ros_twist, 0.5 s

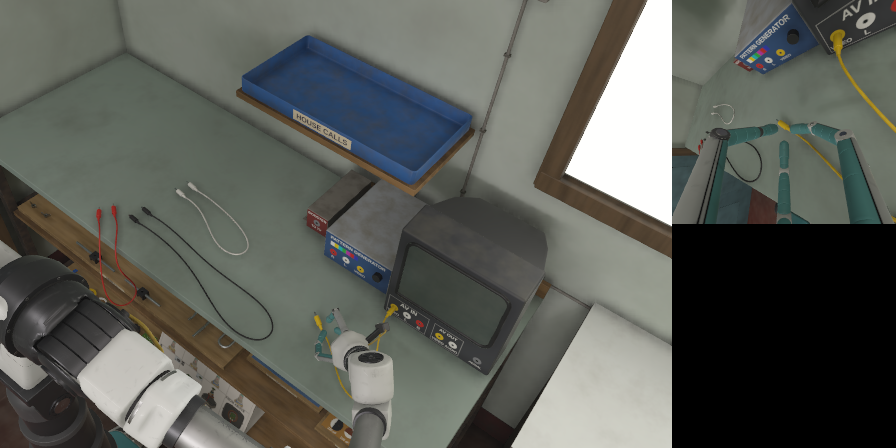R 504 -310 60, 48 61 -63, -39 -50 -77, 22, tips 0 -17 200, 15 9 199, -15 9 200. Base. Camera -183 -690 1283, 58 34 -74, 57 -81 8

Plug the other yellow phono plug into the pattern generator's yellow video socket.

twist: {linear: {x: -0.003, y: 0.001, z: -0.024}, angular: {x: 0.01, y: 0.00, z: 0.01}}
gripper: {position: 0.021}
thumb: {thumb_x: 0.000, thumb_y: 0.000, thumb_z: 0.000}
index: {index_x: 0.000, index_y: 0.000, index_z: 0.000}
middle: {middle_x: 0.000, middle_y: 0.000, middle_z: 0.000}
cmd_vel: {linear: {x: 0.000, y: 0.000}, angular: {z: 0.000}}
